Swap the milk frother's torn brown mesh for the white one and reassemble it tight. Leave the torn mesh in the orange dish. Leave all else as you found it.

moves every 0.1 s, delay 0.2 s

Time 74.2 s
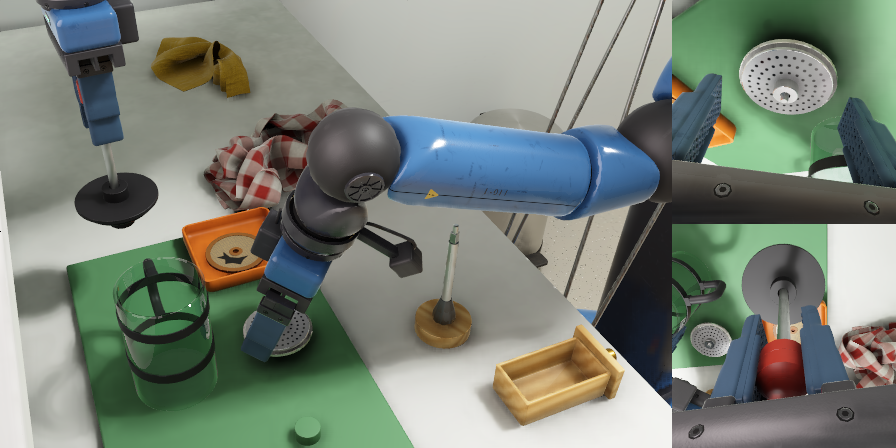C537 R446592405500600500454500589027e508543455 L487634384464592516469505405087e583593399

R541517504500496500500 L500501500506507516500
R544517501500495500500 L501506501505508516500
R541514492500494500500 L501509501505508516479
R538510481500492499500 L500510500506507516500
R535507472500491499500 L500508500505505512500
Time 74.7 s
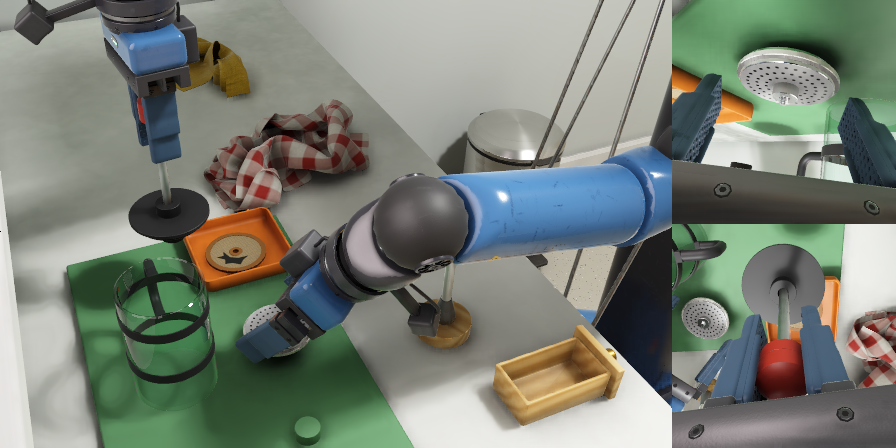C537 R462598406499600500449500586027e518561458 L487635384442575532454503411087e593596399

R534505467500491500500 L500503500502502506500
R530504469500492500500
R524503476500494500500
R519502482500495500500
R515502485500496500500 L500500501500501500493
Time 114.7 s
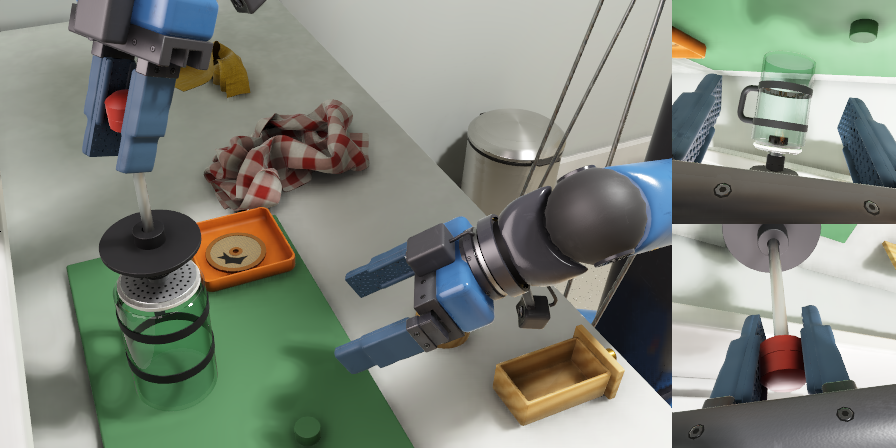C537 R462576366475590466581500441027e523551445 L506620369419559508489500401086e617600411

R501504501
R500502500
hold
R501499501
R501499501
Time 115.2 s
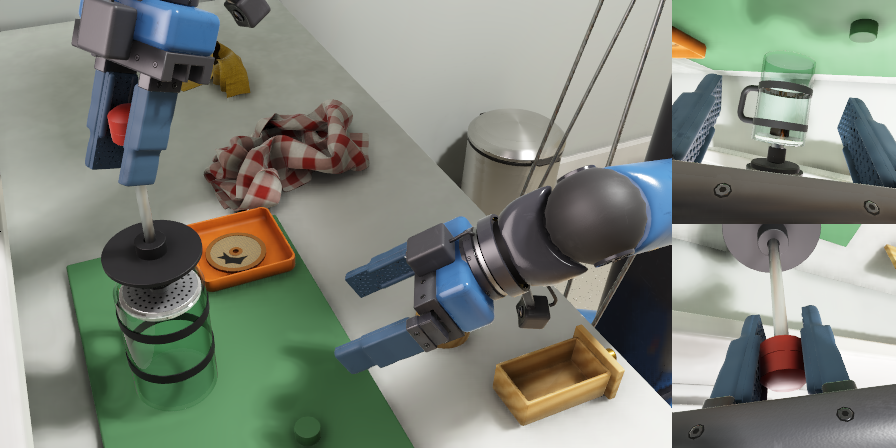C537 R461578366475590466581500441027e523552446 L506620369419559508489500401086e617600411

hold
R500501500
R500511500
R501522500
R501527500
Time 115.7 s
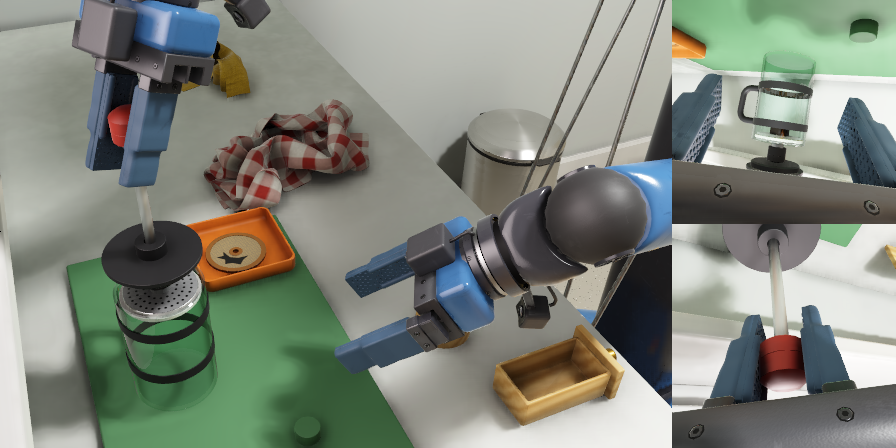C537 R461579366475590466581500441027e523552446 L506620369419559508489500401086e617600411

R500528500
R500534501
R500536501
R501529501
R501517500500500500520
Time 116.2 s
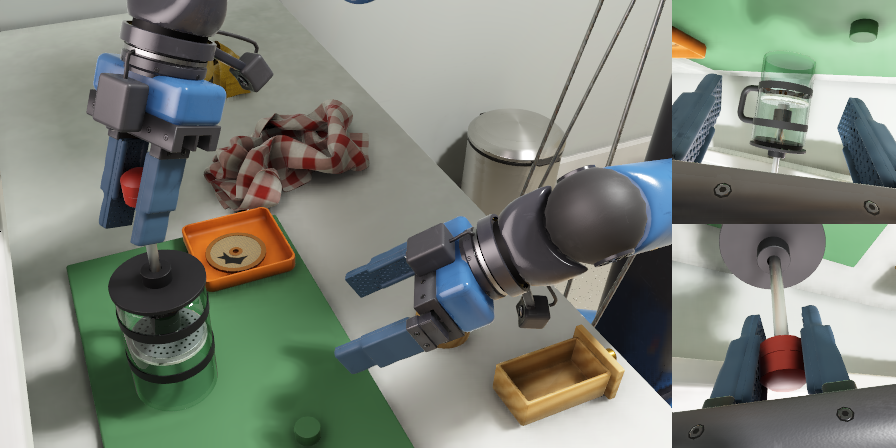C537 R461592366475591466581500441027e525557448 L506620369419559508489500401086e617600411

R501507500
hold
hold
hold
hold
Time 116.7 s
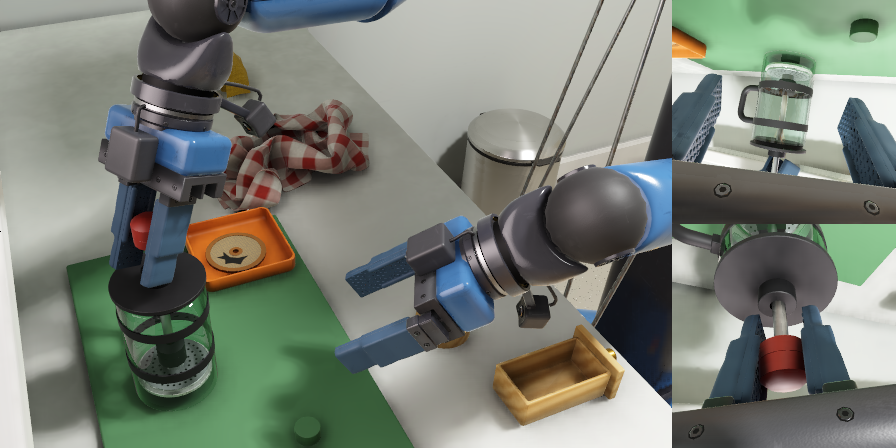C537 R462603366475590466581500441034e525559449 L506620369419559508489500401086e617600411

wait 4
R500499500
hold
hold
hold
R501506503
R501513505
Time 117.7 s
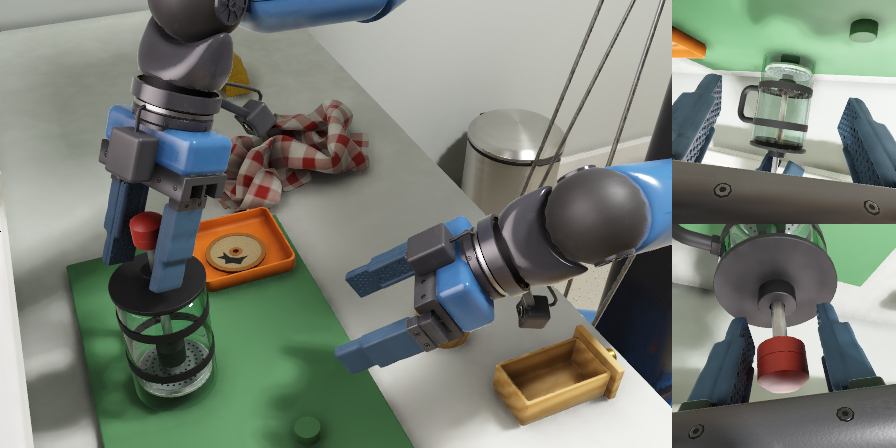C537 R462603366475591466581500441047e525559449 L506620369419559508489500401086e617600411

R501514504
R500511501
R500514501
R500515501
R501514501
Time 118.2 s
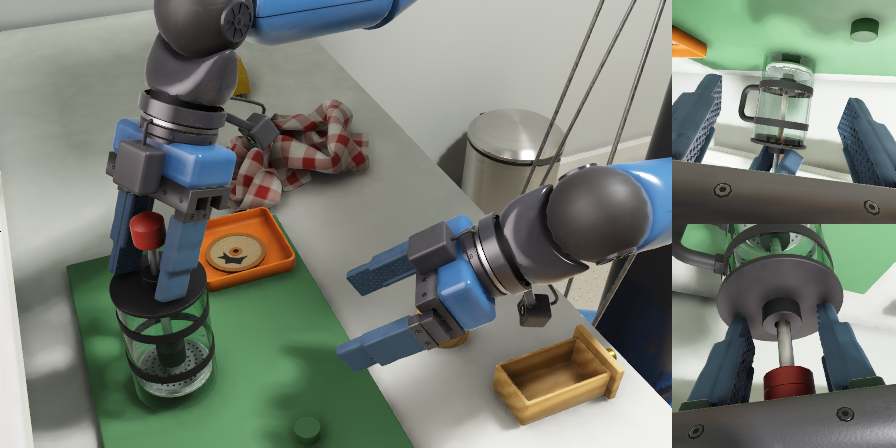C537 R462607368474590465581500441048e526561450 L506620370419558508489500401086e617599411

hold
hold
hold
R501502501
R501490502502500499540
R504475506501500499540
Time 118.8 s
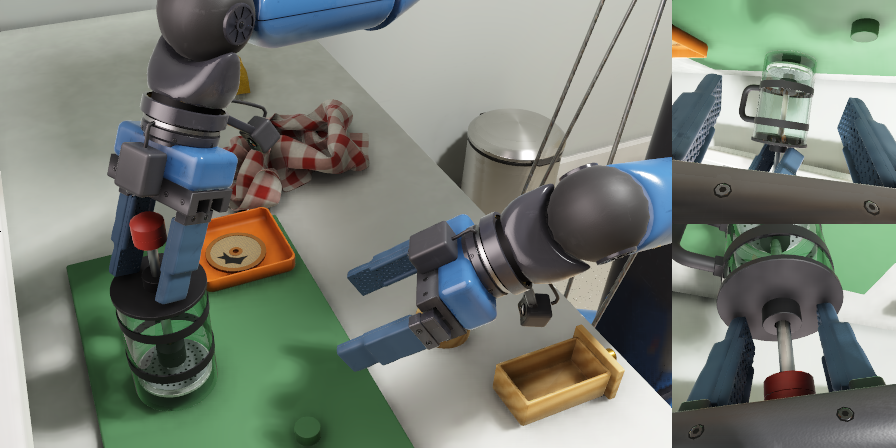C537 R462608368474590465581500441048e526561451 L506620370419558508489500401086e617600411

R509463511500500500540
R512460516500501500540
R513459517500500500536
R513460517
R511464516
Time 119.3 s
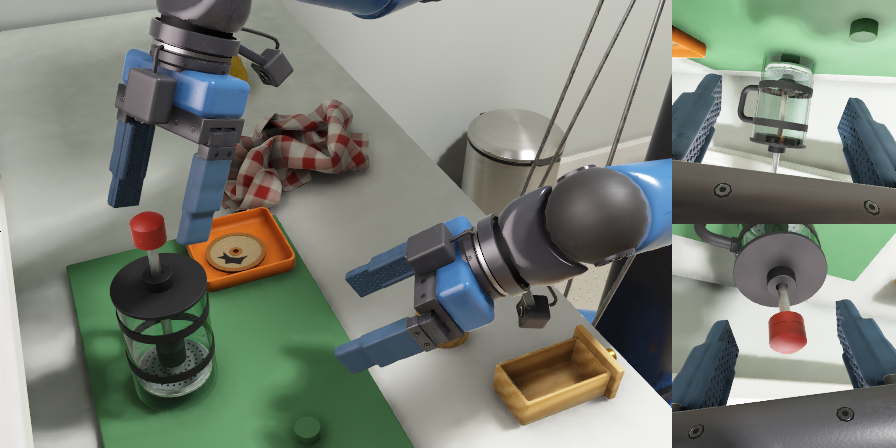C537 R466591373474590466580500440080e528564452 L506620369419559508489500401086e617600411

R506478510
R502493503
hold
hold
hold
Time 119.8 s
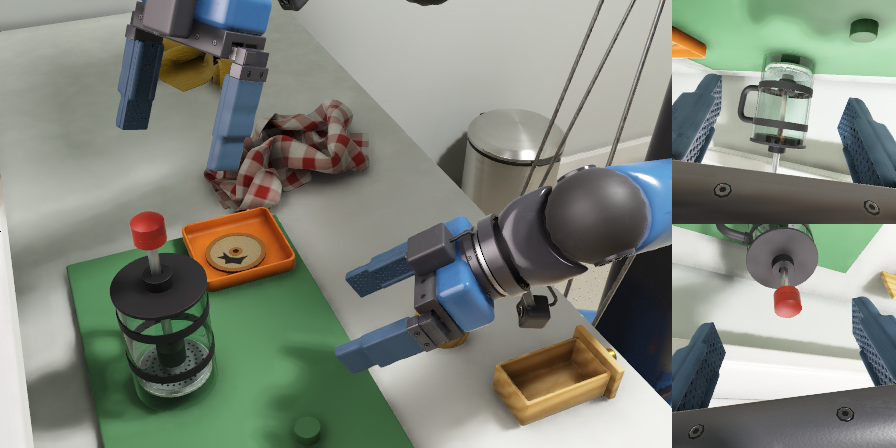C537 R470579378475591466581500441094e528565453 L506620369419559508489500401086e617600411

hold
hold
hold
hold
hold
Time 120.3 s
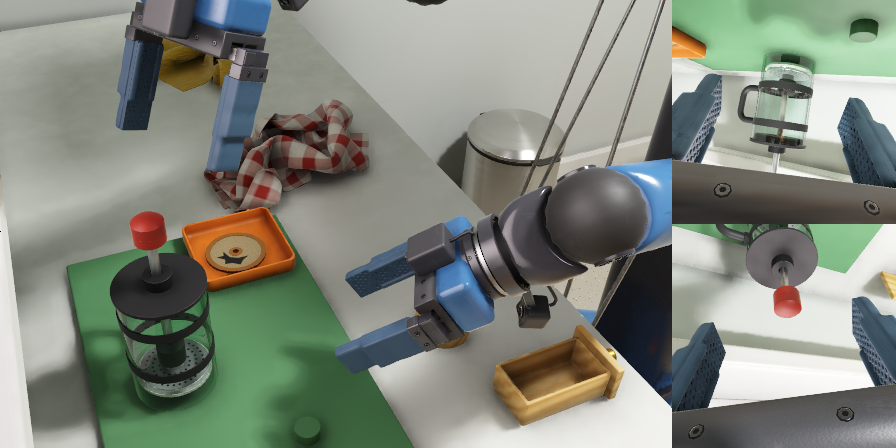C537 R470579378475591466581500441094e528565453 L506620369419559508489500401086e617600411

hold
hold
hold
hold
hold
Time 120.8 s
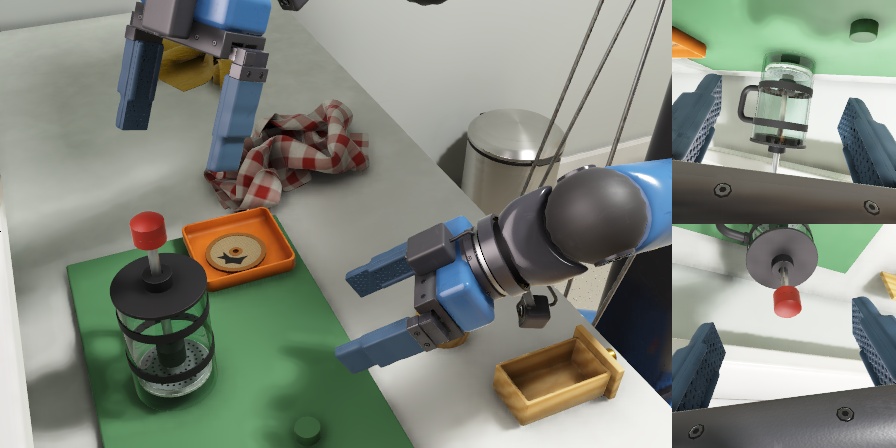C537 R470579378475591466581500441094e528565453 L506620369419559508489500401086e617600411

done
